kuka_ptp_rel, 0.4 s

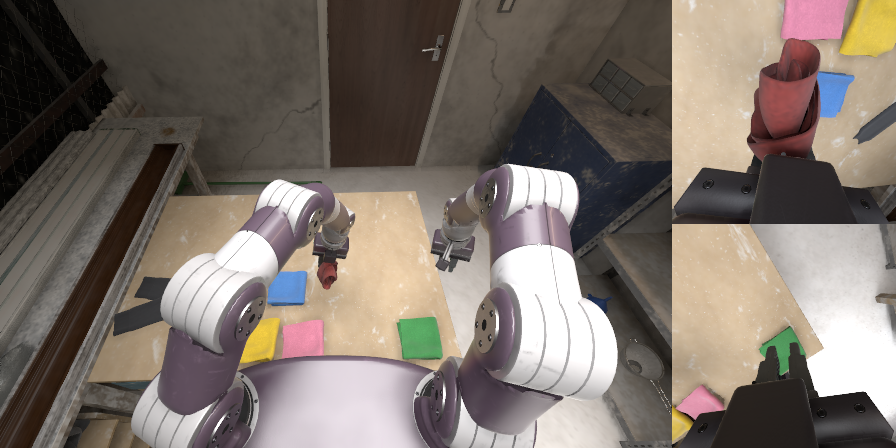R joints 14 16 53 79 -15 32 20, 423 -309 1081, -2 -14 -99, -36 -92 13, 16. L joints -26 43 39 65 -15 39 -144, 467 31 1018, 1 18 -98, 4 98 18, 19. Torso joints 916. Base. Head 0 52. Camera 19 -1 1785, 62 0 -79, 0 -100 0

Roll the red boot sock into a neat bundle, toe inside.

R: PTP_REL {A1 -0.01, A2 0.05, A3 -0.02, A4 -0.05, A5 0.00, A6 0.03, A7 0.00}
L: PTP_REL {A1 -7.65, A2 1.88, A3 4.69, A4 0.19, A5 -13.38, A6 -1.57, A7 11.36}
L: GRIP(10.5)
